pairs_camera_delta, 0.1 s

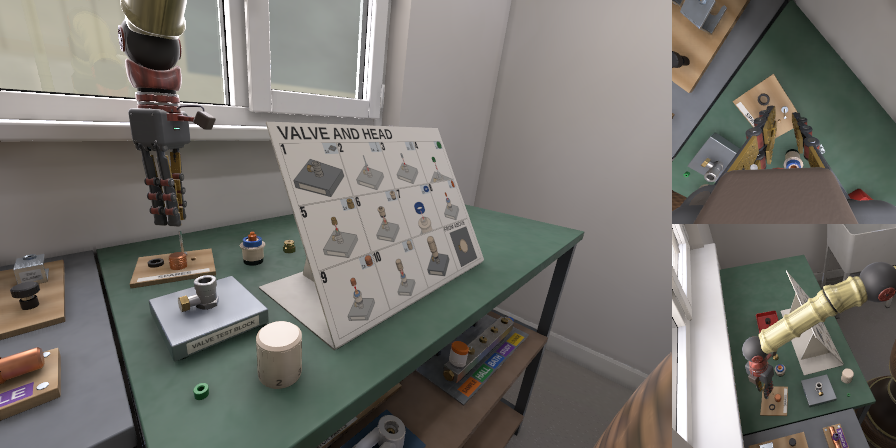R -304 -22 571, -4 95 31, 9 -31 95, 26. Base. Camera 1046, 4 -95 -31

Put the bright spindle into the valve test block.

position x=-1 y=+23 z=+8 | base forward=+0 left=+0 turn_left=+0.0
